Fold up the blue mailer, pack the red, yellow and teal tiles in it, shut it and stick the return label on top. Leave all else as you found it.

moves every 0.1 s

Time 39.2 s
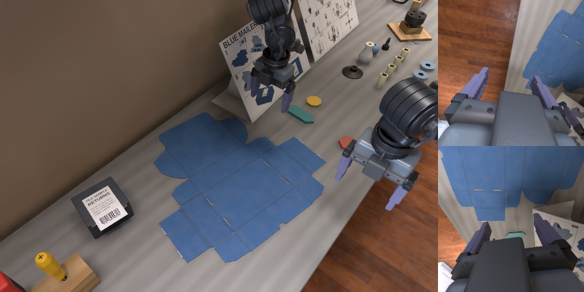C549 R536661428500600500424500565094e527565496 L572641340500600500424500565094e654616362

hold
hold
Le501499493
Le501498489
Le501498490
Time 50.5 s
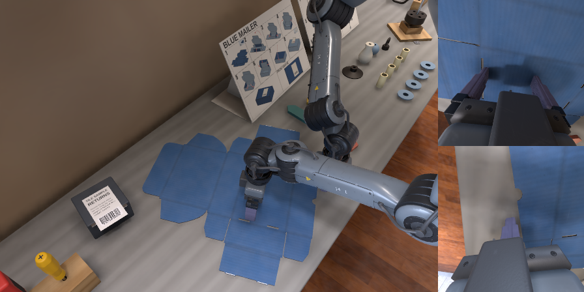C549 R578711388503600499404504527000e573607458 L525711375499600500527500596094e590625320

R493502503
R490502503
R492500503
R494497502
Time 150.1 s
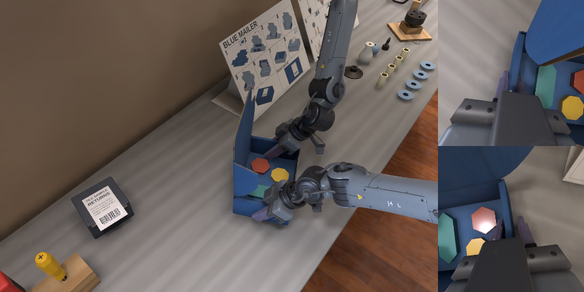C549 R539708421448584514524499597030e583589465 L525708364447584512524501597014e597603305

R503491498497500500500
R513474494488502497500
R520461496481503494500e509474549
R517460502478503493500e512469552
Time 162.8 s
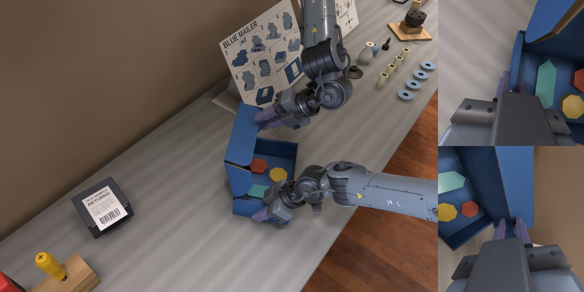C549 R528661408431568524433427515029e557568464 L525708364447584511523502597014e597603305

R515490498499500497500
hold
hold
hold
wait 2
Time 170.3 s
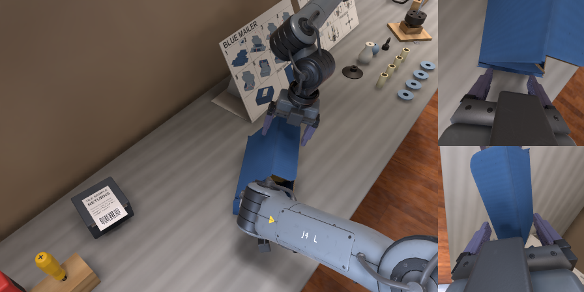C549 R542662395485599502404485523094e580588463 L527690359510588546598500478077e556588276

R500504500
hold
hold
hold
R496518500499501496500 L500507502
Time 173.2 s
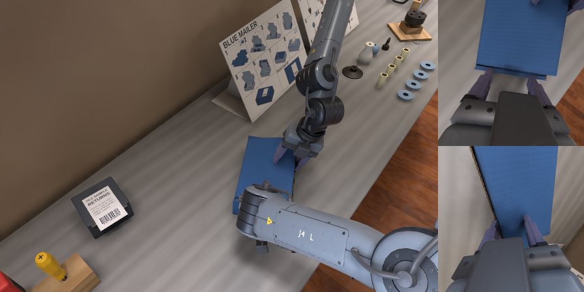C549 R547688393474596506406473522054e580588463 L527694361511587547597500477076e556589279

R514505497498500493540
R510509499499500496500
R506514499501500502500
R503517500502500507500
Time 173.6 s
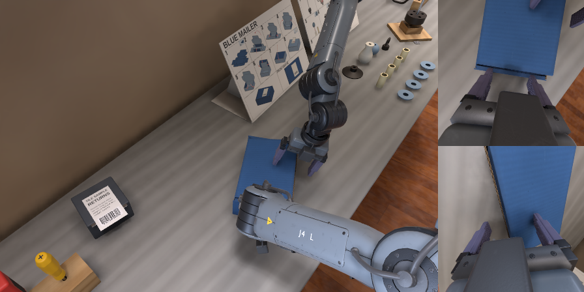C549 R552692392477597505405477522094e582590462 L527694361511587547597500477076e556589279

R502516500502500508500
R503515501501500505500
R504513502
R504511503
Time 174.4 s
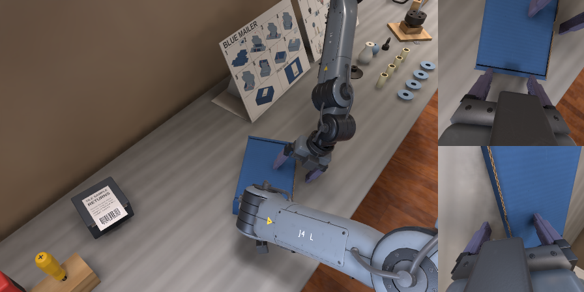C549 R552698392466594507409465521094e579590458 L527694361511587547597500477076e556589279

hold
R504489503 L499486492498500501500
R503468504499502495500e505494522 L493466487498500503500
R495456507496508499500 L478458489501501508500
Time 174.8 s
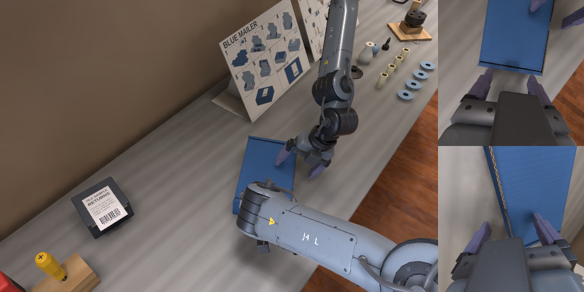C549 R553692394468595507408467522094e580589463 L527687358509588546597502477077e556586273

R492458517493514502460 L463463489502502514460
R496463528491519504460 L456468491503503518460
R496466533490523506460 L453470491504504521460
R494467534489524507460 L450471490504504522500
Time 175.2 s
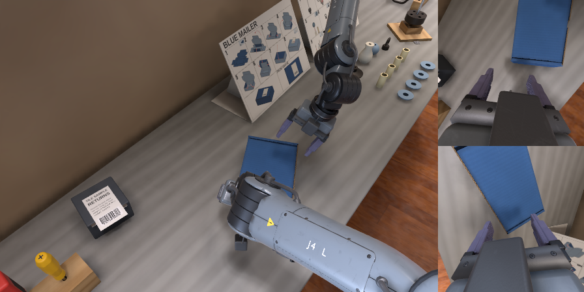C549 R551677402465594505417467545083e587582480 L511674354492587549594523474074e555578263

R493467534489524508460 L450472490504504522465
R494466535489525508500 L450471491505503521500
R495466535489525507500 L451470490505503521500e497487489
R494466536489525507500 L451471490504504522500
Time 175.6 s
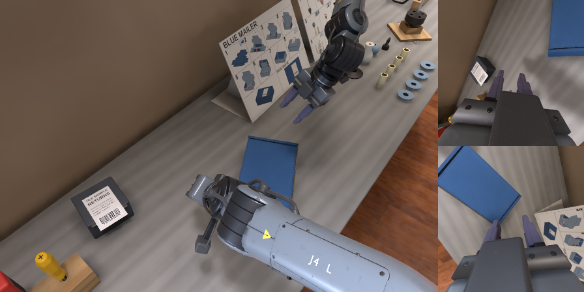C549 R548660419456590504447470580041e594571495 L486659349466575556577557472032e554573258

R494466536489525508500e518471528 L451471490504504522500
R495467536489524508500e519471525 L452470491504503522500
R494467535489524508500e524473522 L452469490504503522500
R494467536489525507500e527475519 L453469490504503521500
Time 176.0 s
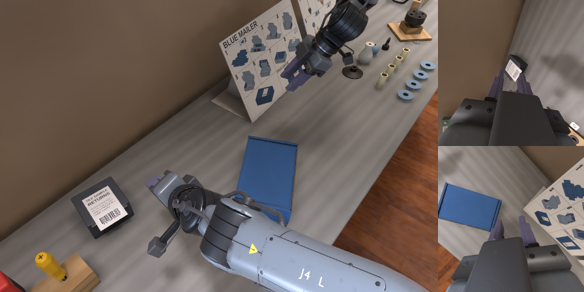C549 R546646434448585507483482597036e604559506 L465646345447557563552580472032e552570257

R494467536489524507500e527474517 L452469490505503521500
R495467536489524508500 L452469491505503522500
R496469533490522507500 L457472491504503520500
R497482520494514504500 L474482494502502512500
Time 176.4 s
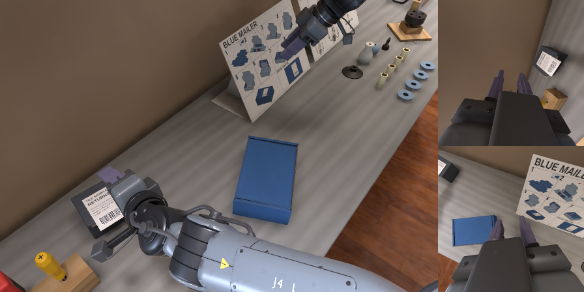C549 R544631450443581513520498598036e616547513 L445632341436534569523594475032e548571260

R498494507
L500500499500500501500
L501501500
hold
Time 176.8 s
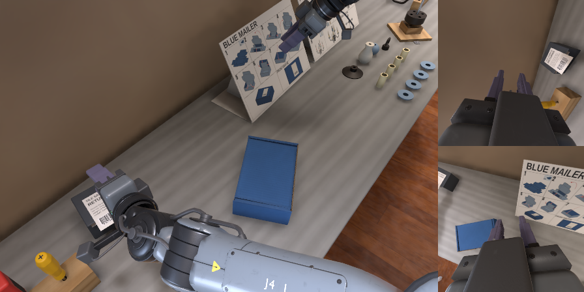C549 R544630452442581514524500597036e617546513 L442630340435531570519595476032e547571261

hold
hold
R500502500 L500502500
R500506500e499505500 L500506500e500504500
R500511500e500511500 L500511500e500510500
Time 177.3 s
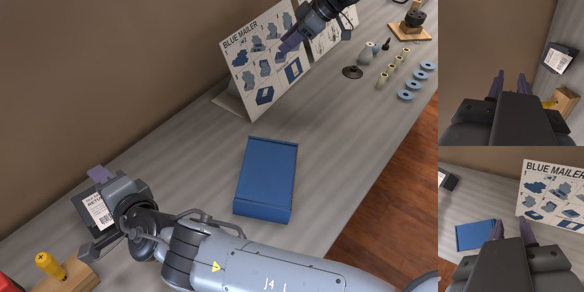C549 R544630452442581514524500597036e617547513 L442631340435531569519595476032e547572261

R500516500e500517500 L500516500e500516499
R501521500e500521500 L500521500e500521500
R500525500e499524499 L500526500e500523502
R500526500e498524499 L500526500e500523503
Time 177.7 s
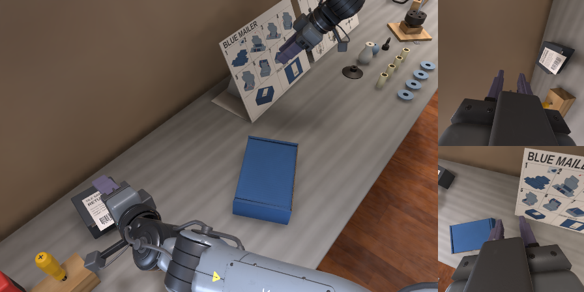C549 R544640452443581514524500597036e617556513 L442641340435531569519595476032e547581262

R500523500e499522499 L500522500e500521501
R500520500e500521500 L500520500e500520500
R500520500e500521500 L500521500e500521500
R500520500e500521500 L500521500e500521500
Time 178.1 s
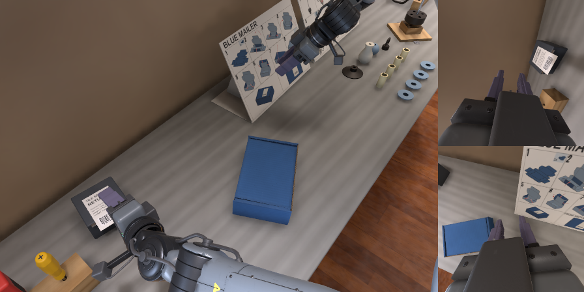C549 R544650452443581514524500597036e617565513 L442651340435531569519595476032e547590262

R500521500e500521500 L500521500e500521500
R500521500e500521500 L500521500e500521500
R500521500e500521500 L500521500e500521500
R500520500e500521500 L500520500e500521500
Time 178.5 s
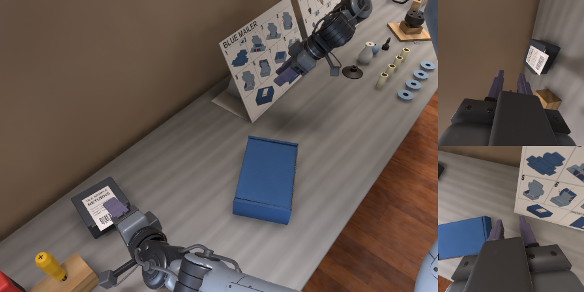C549 R544659452442581514524500597036e617575513 L442660340435531569519595476032e547599262

R500520500e500521500 L500520500e501520499
R500520500e500521500 L501520500e500521500
R500520500e500520500 L500520500e500520500
R500519500e500520500 L500519500e500519500
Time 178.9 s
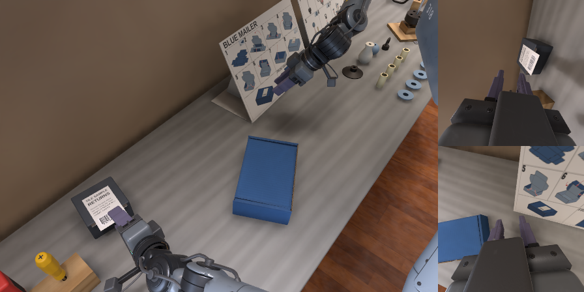C549 R544668452443581514524500597036e617584513 L443669340435531569519595476032e547609262

R500519500e500520500 L500519500e500519500
R500519500e500519500 L500519500e500519499
R500516500e500517501 L500516500e500518498
R500510500e501513501 L500510500e501514497
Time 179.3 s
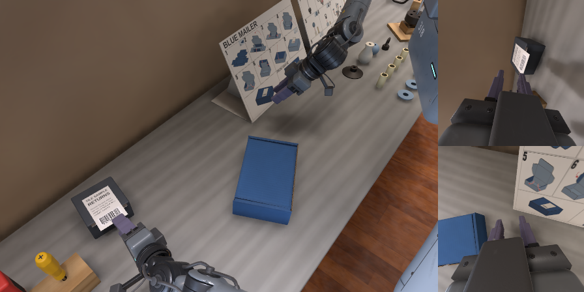C549 R544676452442581514524500597036e617592513 L443677340435531569519595476032e547617261

hold
R500501500
hold
hold
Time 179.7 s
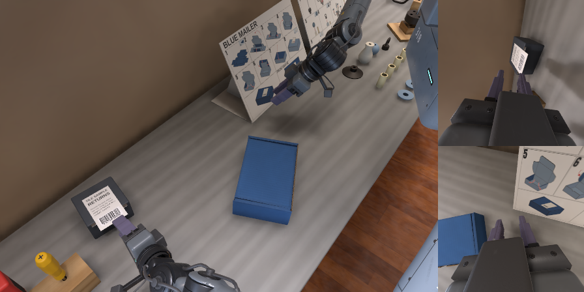C549 R544677452442580514524500597036e617593513 L442678340435531569519595476032e547618261

hold
L494514507
L487526514
L485528519
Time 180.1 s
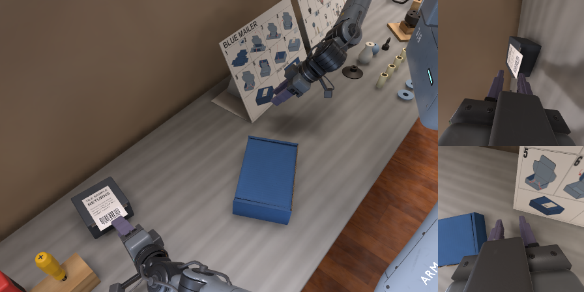C549 R544677451442581514524500597036e617593513 L440683343435531570519595476032e545622267

L485524517
L486519514
L487512513500499499500
L488506512
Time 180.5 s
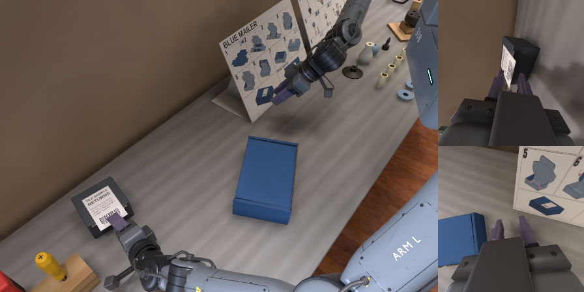C549 R544677452442581514524500597036e617593513 L433692350435531569520595476032e539626280

L489502511
L494501506
L498501502
hold
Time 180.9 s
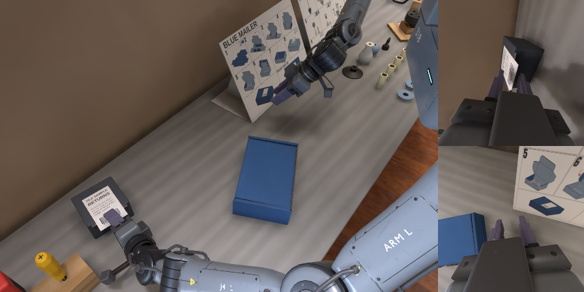C549 R544677452442581514524500597036e617593513 L431692353435531569520595476032e536626284

L500500500500500500468
hold
hold
hold
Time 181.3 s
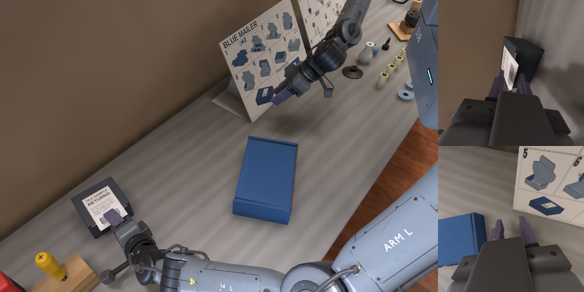C549 R544677452442581514524500597036e617593513 L431692353435531569520595476031e536626285

hold
hold
hold
hold
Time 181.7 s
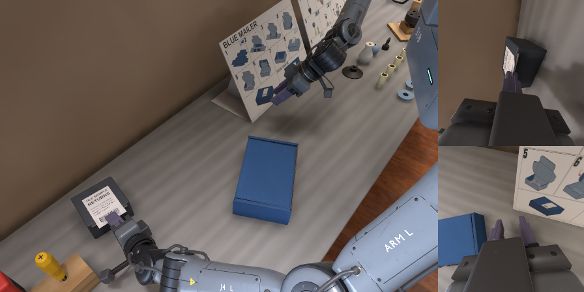C549 R544677452442581514524500597036e617593513 L430691353435529570519596477000e537626284

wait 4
L501505499
hold
hold
L502498498
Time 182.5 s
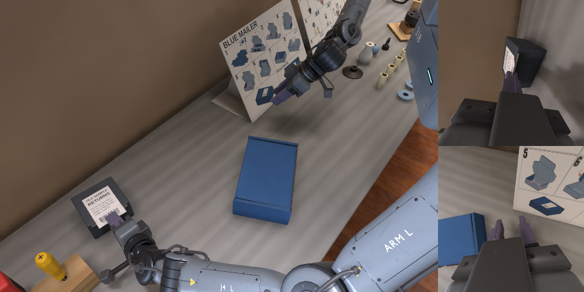C549 R544677452442581514524500597036e617593513 L430691353435529570519596477000e537626284

L502491498
L503485497
L503481496
L506469493
